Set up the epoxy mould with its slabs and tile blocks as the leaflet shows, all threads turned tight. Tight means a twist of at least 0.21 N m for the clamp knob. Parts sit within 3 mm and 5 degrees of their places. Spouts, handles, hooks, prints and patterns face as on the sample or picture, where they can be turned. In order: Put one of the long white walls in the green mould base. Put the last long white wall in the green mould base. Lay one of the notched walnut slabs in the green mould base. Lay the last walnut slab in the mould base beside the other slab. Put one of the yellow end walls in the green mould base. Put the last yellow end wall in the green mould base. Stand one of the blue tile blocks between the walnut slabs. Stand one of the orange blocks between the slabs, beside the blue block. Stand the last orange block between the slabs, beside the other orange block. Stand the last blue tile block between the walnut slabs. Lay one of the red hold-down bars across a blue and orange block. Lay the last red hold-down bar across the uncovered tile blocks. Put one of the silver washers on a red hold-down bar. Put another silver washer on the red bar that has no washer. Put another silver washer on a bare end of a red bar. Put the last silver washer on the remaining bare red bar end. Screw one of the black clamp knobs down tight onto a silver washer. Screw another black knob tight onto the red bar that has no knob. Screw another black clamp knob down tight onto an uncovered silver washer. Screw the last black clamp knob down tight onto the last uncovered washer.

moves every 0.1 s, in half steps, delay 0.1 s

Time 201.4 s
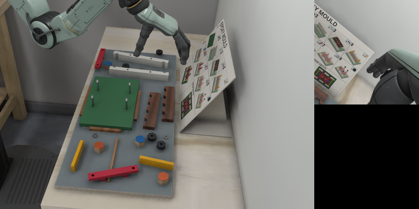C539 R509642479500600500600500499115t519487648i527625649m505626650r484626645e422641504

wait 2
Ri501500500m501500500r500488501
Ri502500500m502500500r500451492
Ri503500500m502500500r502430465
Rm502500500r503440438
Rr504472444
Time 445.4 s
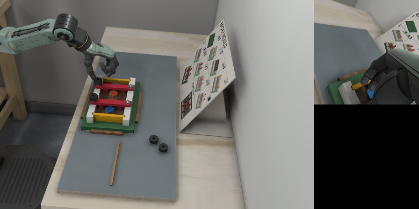C539 R457698529500600499585500553039t520526649i531585650m508584650r487548580e356668534

hold
hold
R529500507
R555500508
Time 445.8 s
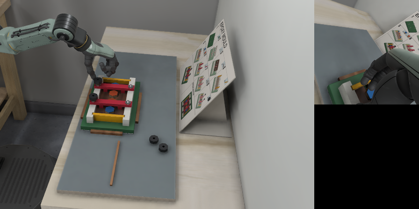C539 R457698529500600500585500553038t520527649i531585650m508584650r487548580e356668534

R555500484
R538500455t494502499
R503500441t493499500
R468500448
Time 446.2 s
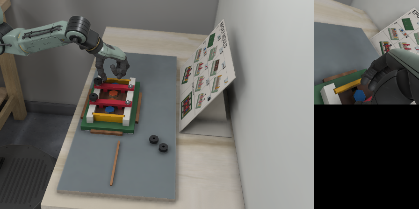C539 R467698524500600500585500553034t521531648i531585650m508584650r487548580e366667531

R444500479t497496500
R441500514t500495500
R466502545
R496502561t504498501
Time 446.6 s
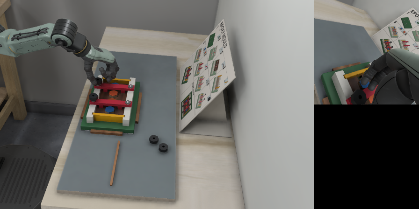C539 R457698522501600500585499553040t514526648i531585650m508584650r487548580e359668532

R531502548t505502500
R557502524t504507500
R559500486t501508499
R543500454t497507499
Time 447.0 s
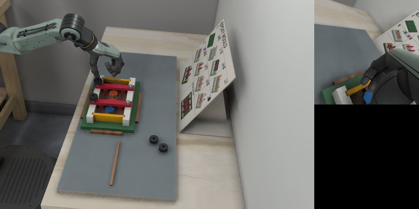C539 R463698530500600500585500553041t525524649i531585650m508584650r487548580e361668533

R505498440t494502500
R468498448t494499501
R446500480t496496501
R441500514t499493501
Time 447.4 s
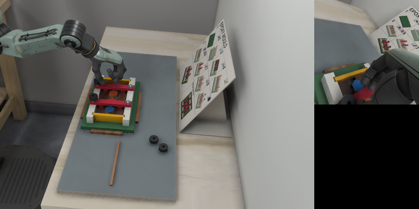C539 R463698519500600500585500553032t517534648i531585650m508584650r487548580e365667530

R463502546t502493501
R491504563t508493502
R524506554t514497502
R547506533t520505502
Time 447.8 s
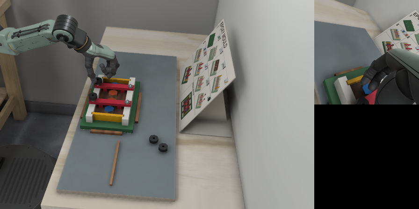C539 R458697527501600498585500553049t502517647i531585650m508584650r487548580e358668534

R551508500t525516501
R542508473t517502501i500501500m500502500
R527498469t507510500i500496499m500497499r500500498
R505488474t498517500i500494499m500494499r500500496
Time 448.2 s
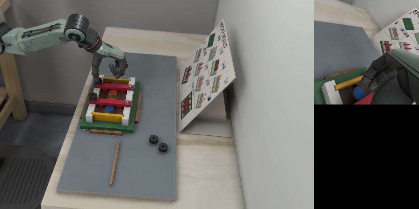C539 R466696524499600498585502553063t525503649i531585650m508585650r487548580e367667531

R458488482t495521499i499492498m500492498
R419494489t498517498i499497499m500497499r500500496
R436496495t499513498r500500497
R475498499t499502501i501509502m501509502r500500504
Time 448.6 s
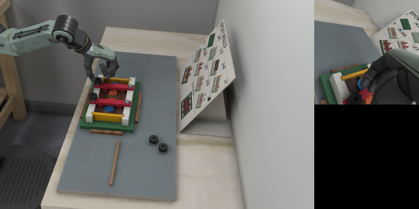C539 R456695521501600500585500553034t521525648i530578648m508578648r487549575e360668532

R500502500
Rt499497501
hold
hold
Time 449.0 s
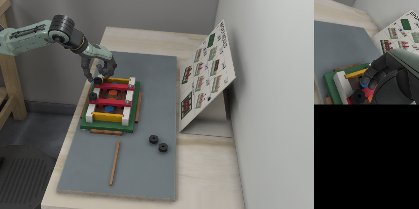C539 R456695521500600500585500553042t520526649i531586650m509587650r487548579e358668533

hold
hold
R502516501500486500500
R500530504500472500500
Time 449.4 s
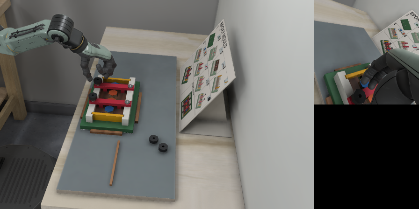C539 R455695521500600500584500554042t519526649i531586650m509587650r487548580e358668533

R499524504500466500500
R497512501500468500500t500503500i500497500m500498500
R498506499500480500500t500507500i500494500m500495500
R500504500i500494500
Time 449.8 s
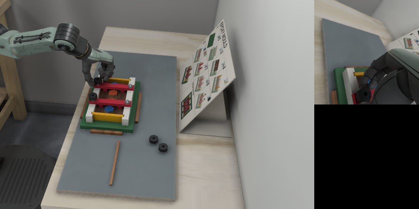C539 R455700521501600500569500572039t519527649i531585650m509586650r487549580e362667531

Rt500505500i500494500m500495500
Rt500499500i500494500m500495500
Rt500499500i500494500m500495500
Ri500494500m500495500
